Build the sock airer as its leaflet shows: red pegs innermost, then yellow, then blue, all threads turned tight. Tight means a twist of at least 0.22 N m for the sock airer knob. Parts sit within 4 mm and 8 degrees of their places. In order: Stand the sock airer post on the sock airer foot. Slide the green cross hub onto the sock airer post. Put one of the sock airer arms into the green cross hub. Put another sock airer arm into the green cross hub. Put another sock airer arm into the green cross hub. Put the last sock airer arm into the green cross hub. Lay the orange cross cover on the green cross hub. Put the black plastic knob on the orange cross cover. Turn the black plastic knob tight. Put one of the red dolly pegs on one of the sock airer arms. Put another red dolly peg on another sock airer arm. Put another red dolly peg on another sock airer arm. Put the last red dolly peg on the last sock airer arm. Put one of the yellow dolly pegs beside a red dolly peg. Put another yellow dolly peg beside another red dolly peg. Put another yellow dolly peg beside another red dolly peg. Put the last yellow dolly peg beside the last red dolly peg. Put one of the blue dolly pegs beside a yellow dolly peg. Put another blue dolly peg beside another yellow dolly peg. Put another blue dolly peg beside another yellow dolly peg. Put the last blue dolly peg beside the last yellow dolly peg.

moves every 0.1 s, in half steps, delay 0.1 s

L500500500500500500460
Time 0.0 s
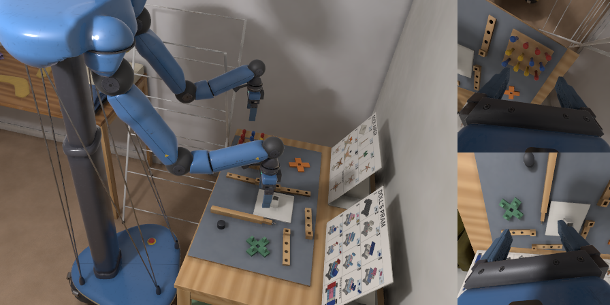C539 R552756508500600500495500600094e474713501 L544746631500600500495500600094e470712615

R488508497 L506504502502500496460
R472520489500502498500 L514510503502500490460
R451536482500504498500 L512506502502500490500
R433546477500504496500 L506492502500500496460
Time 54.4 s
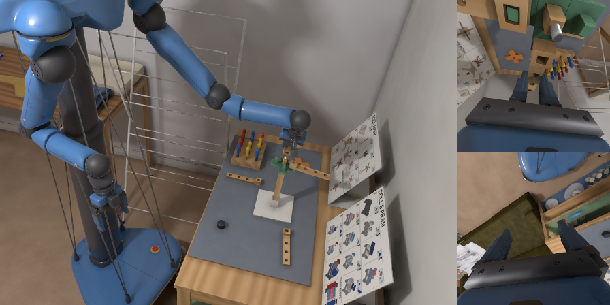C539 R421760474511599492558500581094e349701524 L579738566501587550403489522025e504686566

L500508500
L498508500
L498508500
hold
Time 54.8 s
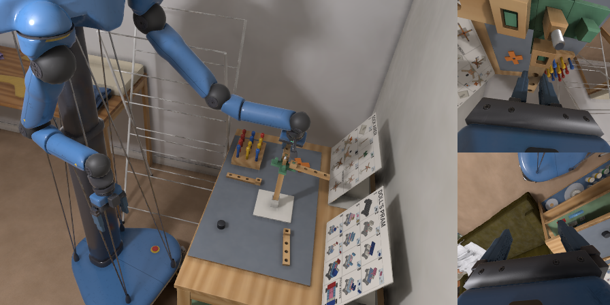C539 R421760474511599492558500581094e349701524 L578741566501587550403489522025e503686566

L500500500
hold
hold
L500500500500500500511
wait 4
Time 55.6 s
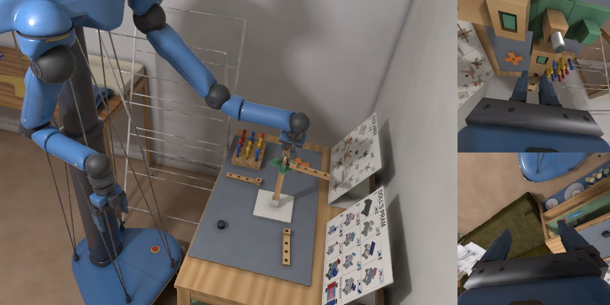C539 R421760474511599492558500581094e349701524 L578741566501587550403489522025e503686566

hold
L500488500
L500468500
L500448506496496498500
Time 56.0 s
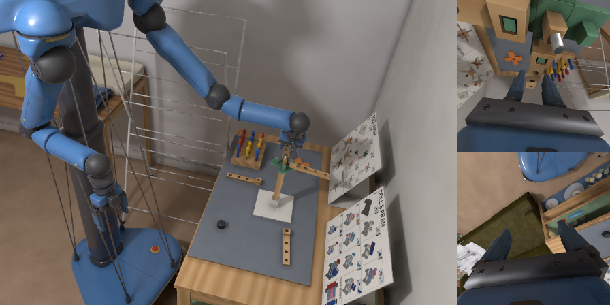C539 R421760474511599492558500581094e349701524 L578740566501587550403489522036e503686566

L505436516492490494500
L507444528488486491500
L507464536486480491500
L505484534486480491512
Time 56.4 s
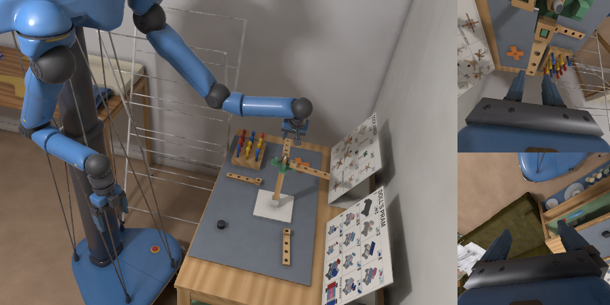C539 R421760474511599492558500581094e349701524 L579728569502589545402494516036e503687569

L503494530488482493500
L501498522490486494500
L500496512492492496500
L500498508496496498500
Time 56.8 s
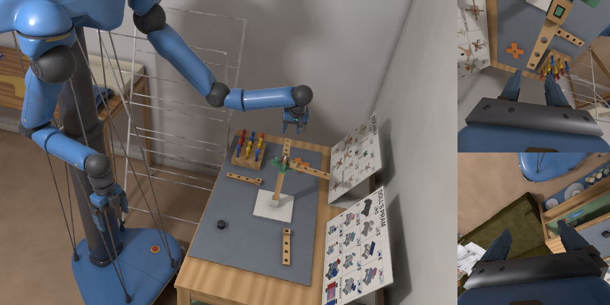C539 R421760474511599492558500581094e349701524 L580726575502593536400501503048e503689574

hold
hold
hold
B501500497
B503499486
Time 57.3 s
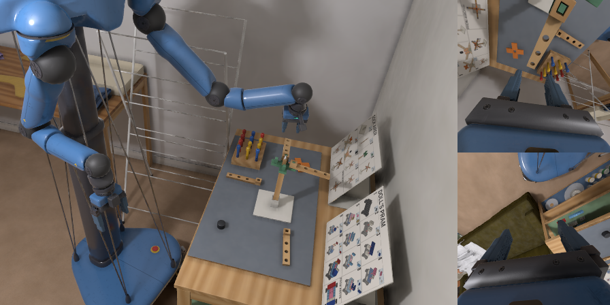C539 R421760474511599492558500581094e349701524 L580726576502594534400502501048e503689575

B506498472
B510496458
B512495446
B514495437
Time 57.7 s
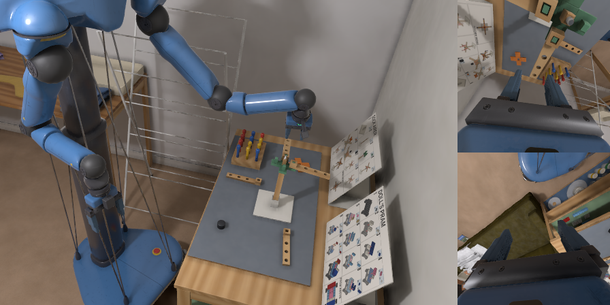C539 R417760472511599491563500578094e348701526 L583726565504594534400502507048e507689565

B515494431
B516494429
B515494429
B514495433
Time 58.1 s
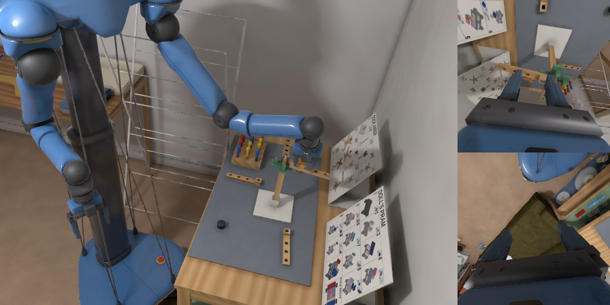C539 R404760462508599489578500562094e349701531 L586726516511594532404501529048e511689537

B513495439
B511496448
B508497461
B505498475
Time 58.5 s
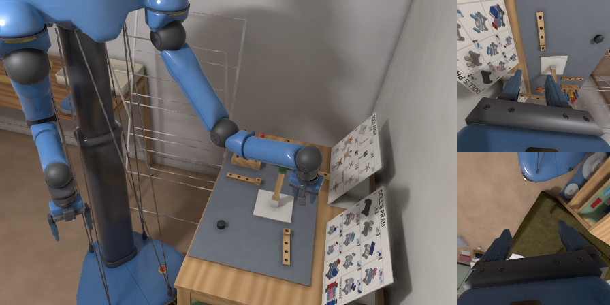C539 R391760458506599488589500546094e350701536 L580726477517594530412501547048e511689511

B502499489
hold
hold
hold
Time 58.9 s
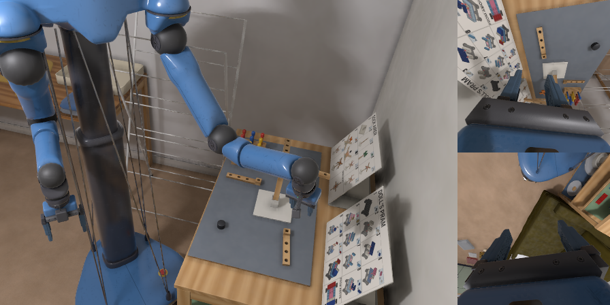C539 R387760458506599488591500542094e350701538 L577726467519594529414501551048e509689504

hold
hold
L500520512496496502500
L501542530492490502500
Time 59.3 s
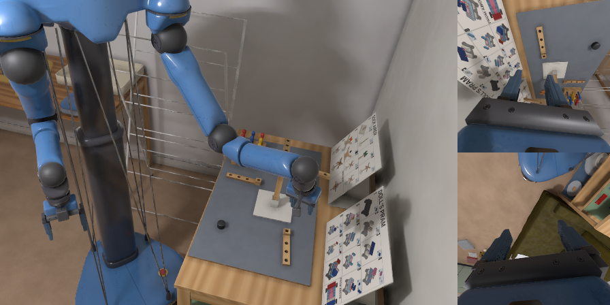C539 R387760458506599487591500542094e350701538 L577726468519594529414502551048e509689505

L504564546488486502500
L504578556484484505500
L505588562484480507500
L504588560484480507500
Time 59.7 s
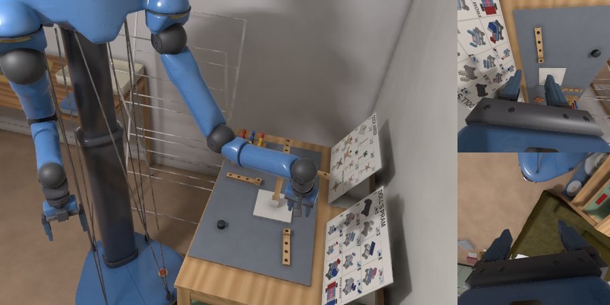C539 R387760458506599488591500542094e350701537 L577739476514597522409503542048e508695513

L504590558484480505500
L504590556484480505500
L504588556484480507500
L506584554484482507500
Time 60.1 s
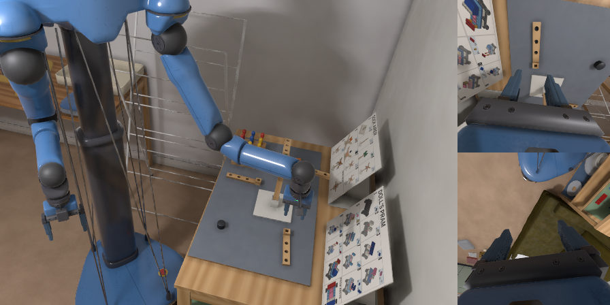C539 R387760458506599488591500542094e350701538 L579759489506599512404503527048e506701524

L506572548486484505500
L506560540490486504500
L503542528492490502500
L503526516494494500500
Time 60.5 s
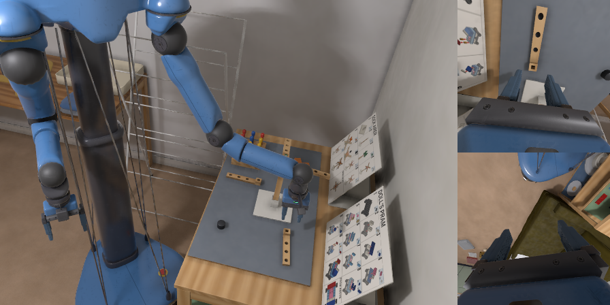C539 R387760458506599487591500542094e350701538 L580776500501600502401500514048e507702530

L500512508
hold
hold
hold
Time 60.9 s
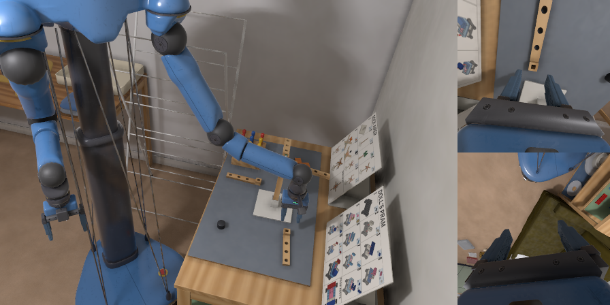C539 R387760458506599488591500542094e350701538 L580779502500600500401500512048e508702532

R500500500 L500500500
R500510500e500510500 L500510500e502508500
R500526500e500526500 L500526500e502526500
R500540500e500538500 L500540500e502538500
R500548500e500542500 L500548500e504540498
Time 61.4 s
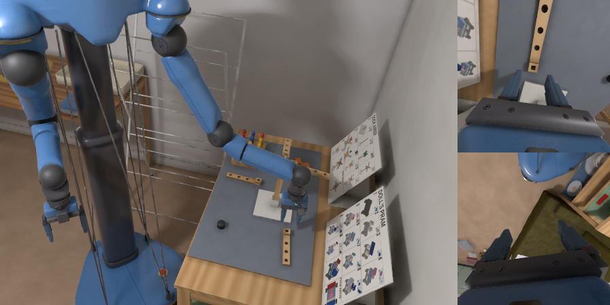C539 R387763458506599487591500542094e350704537 L580782502500600500401500512048e508705531

R500548500e500540500 L500548500e504538498
R500540500e500540500 L500540500e502538500
R500528500e500540500 L500528500e498540500
R500514500e500528500 L500514500e498530500
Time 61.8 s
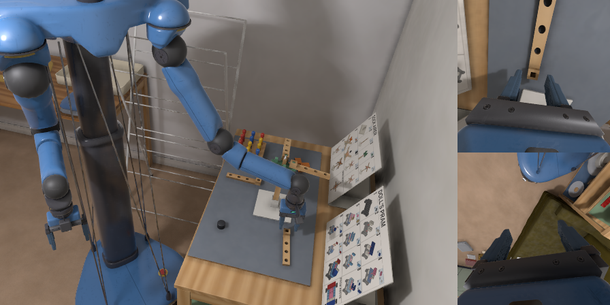C539 R387772458506599488591500542094e350712537 L580792502500600500401500512048e508713531

hold
L500498500
hold
hold
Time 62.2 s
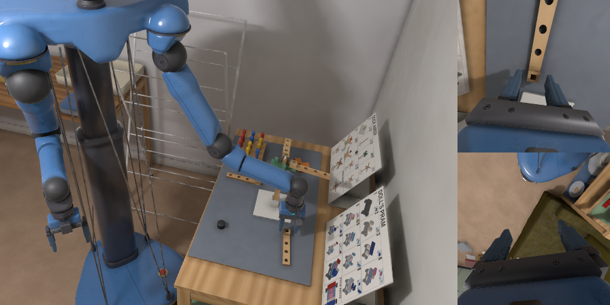C539 R387775458506599487591500542094e350716537 L580794502500600500401500512048e508717531

L500518502
L500534502
L498532502
L500522502
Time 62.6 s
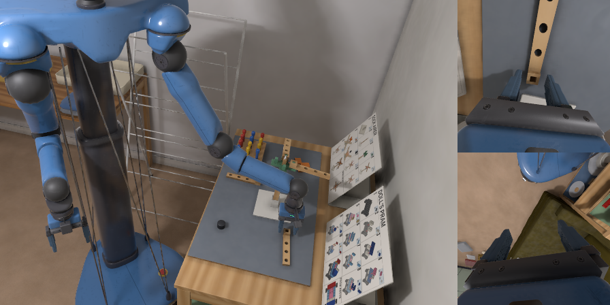C539 R387775458506599487591500542094e350716537 L580798502500600500401500512048e509716531

L500516502
L500510502
hold
hold
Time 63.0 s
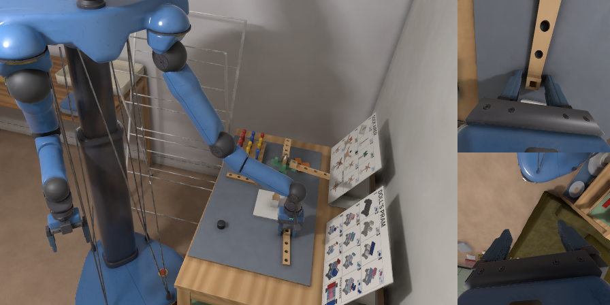C539 R387775458506599487591500542094e350716537 L580802503500600500401500512048e510715531

L500500500500500502460
L500502500500500502460
L500500500500500500460
L500500500
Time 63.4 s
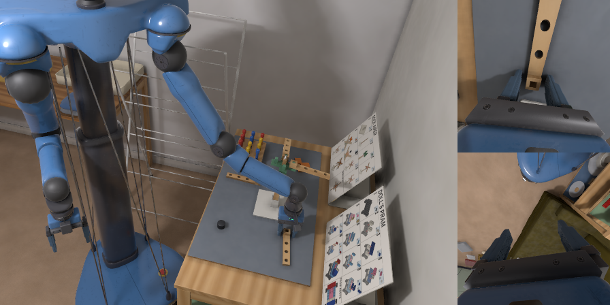C539 R387775458506599487591500542094e350716537 L580802503499600500401499512048e511715530

hold
L500500500500500500466
hold
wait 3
L500476500
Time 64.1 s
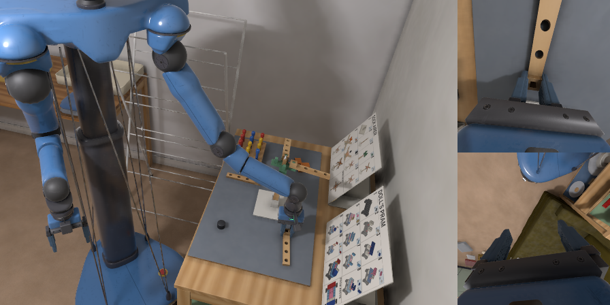C539 R387775458506599487591500542094e350716537 L580802503500600500401500512026e511715531

L498452496
L491432484500504500500
L487418469500508502500
L478418451500512502500
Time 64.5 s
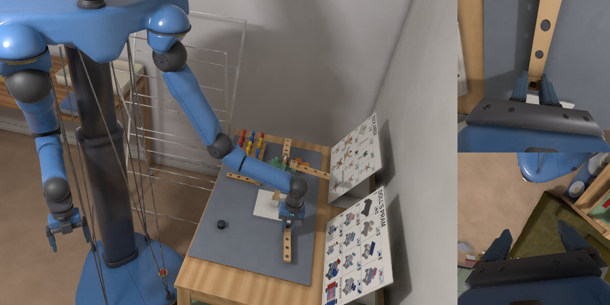C539 R387775458506599487591500542094e350716537 L580793501500600500401500513026e507717531

L473424439498516502500
L469432429498518502500
L469438425498520504500
L467442421498520504500
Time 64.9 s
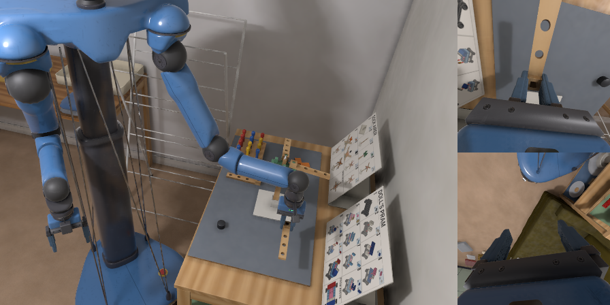C539 R387775458506599487591500542094e350716537 L574776489499600499403500524026e504718527

L467444419498520502500
L465446419500520502500
L467446419498520502500
L467446419498520502500
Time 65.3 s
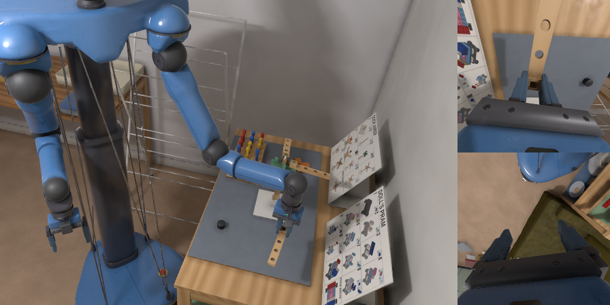C539 R387775458506599487591500542094e350716537 L567764471497600499408498539026e504715519

L465446419498520504500
L465448421498520504500
L465448421498520502500
L465450421500520502500
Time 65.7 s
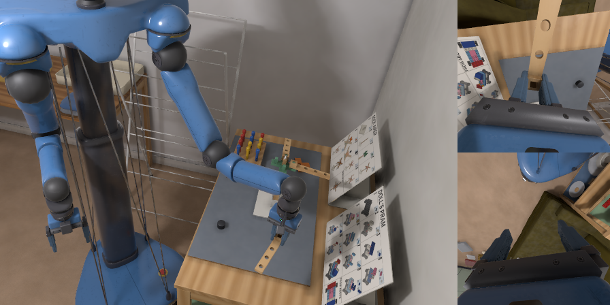C539 R387775458506599487591500542094e350716537 L560753456495600498414497551026e505709509

L467450425500518502500
L471456437498516502500
L476464451498514502500
L483474465500510502500
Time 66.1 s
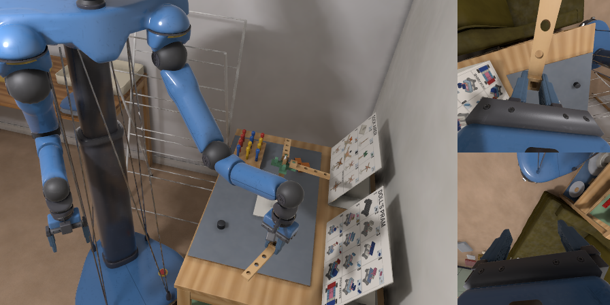C539 R387775458506599488591500542094e350716537 L552741438494600499423496564026e506701498

L489482476500506502500
hold
L498498498
hold
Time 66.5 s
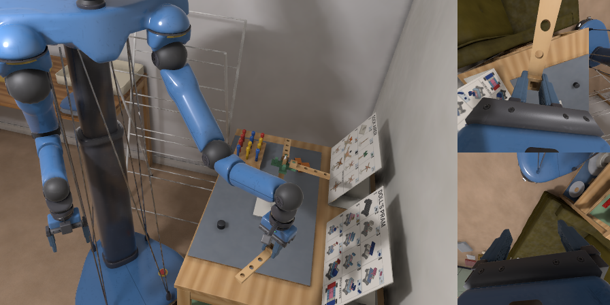C539 R387775458506599487591500542094e350716537 L549738432492600499427495568026e506697494

hold
R500494500 L500494500
R500482500e500482500 L500482500e500482500
R500466500e500464500 L500466500e500464500
R498454502e500456502 L500454502e500456500
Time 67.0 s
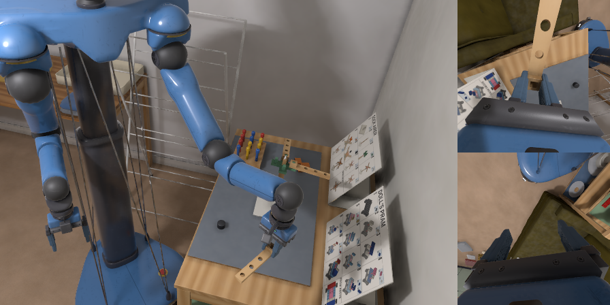C539 R387773458506599488591500542094e350715537 L549736432492600499427495568026e506696494

R498450502e500458502 L500450502e502458500
R500452500e500460500 L500452502e502458500
R500462500e500460500 L500462500e500460500
R500478500e500466500 L500478500e498468502
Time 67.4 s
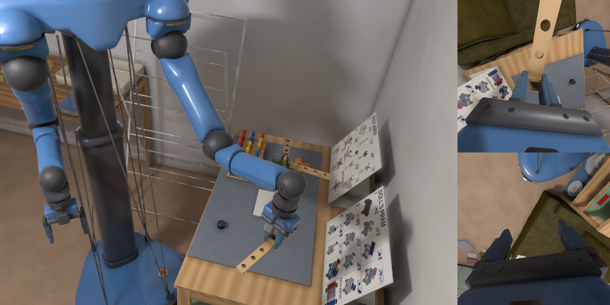C539 R387763458506599487591500542094e350705538 L549725432492600499427495568026e506686494

R500494500
hold
hold
hold
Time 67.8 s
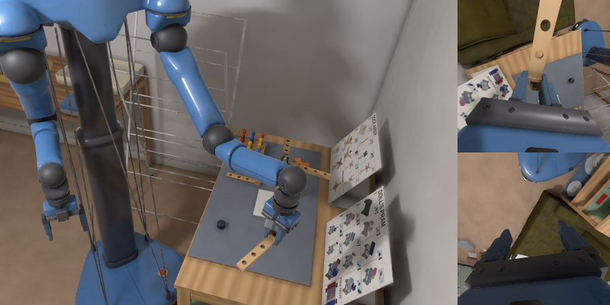C539 R387760458506599488591500542094e350701537 L549723432492600499427495568026e506682494

hold
B499500504
B497501514
B493502528
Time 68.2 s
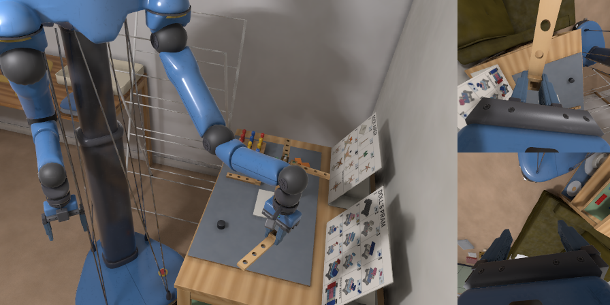C539 R388760458506599488590500543094e350701537 L550723433492600499426495567026e506682494

B490503542
B487503553
B485504562
B484504569
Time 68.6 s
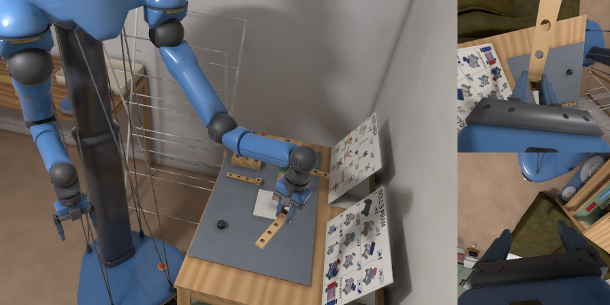C539 R397760460507599489584500555094e349701535 L561723458492600498418495556026e509682510

B484504571
B484503571
B484503568
B486503561
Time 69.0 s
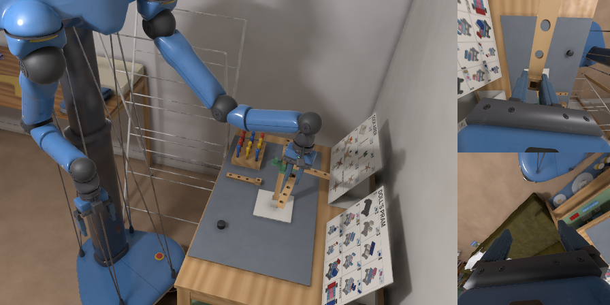C539 R411760468510599490570500572094e348701529 L572723501493600496407495537026e510682540

B488503550
B491502539
B494502525
B498501511
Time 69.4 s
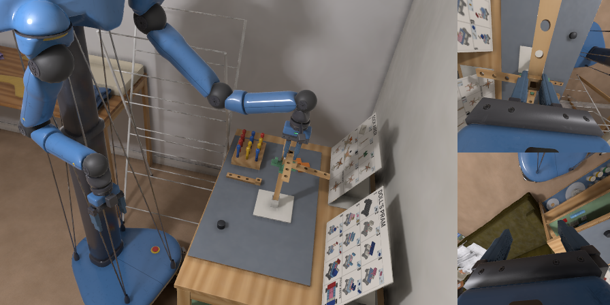C539 R419760474511599491560500580094e348701525 L573722528494600495403495525026e506682561

hold
hold
hold
hold
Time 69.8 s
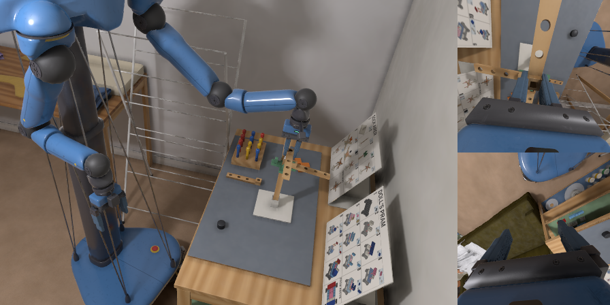C539 R420760474511599492558500581094e348701525 L574723531494600496403495523026e505682564

hold
L496510506500500502500
L494524506500498504500
L492532504500498506500
